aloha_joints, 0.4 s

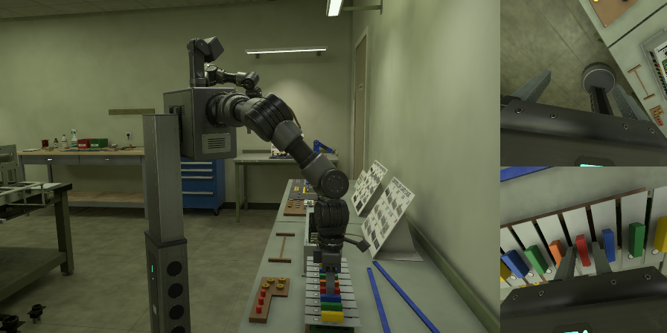R joints 87 105 -138 79 -40 9 -73, 102 -751 126, 0 0 -100, -62 -78 0, 30. L joints 132 40 -130 100 -75 29 143, 521 361 478, 0 0 -100, 0 -100 0, 110. Torso joints 916. Base. Camera -549 -1491 605, 48 86 -15, 87 -49 -2
[2.309, 0.692, -2.267, 1.746, -1.302, 0.507, 2.498, 1.00, 1.513, 1.832, -2.406, 1.386, -0.691, 0.161, -1.274, 0.27, 0.916, 0.000, 0.000, 0.000]

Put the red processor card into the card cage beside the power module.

[2.309, 0.692, -2.267, 1.746, -1.302, 0.507, 2.498, 1.00, 1.513, 1.831, -2.410, 1.386, -0.688, 0.162, -1.273, 0.00, 0.916, 0.000, 0.000, 0.000]
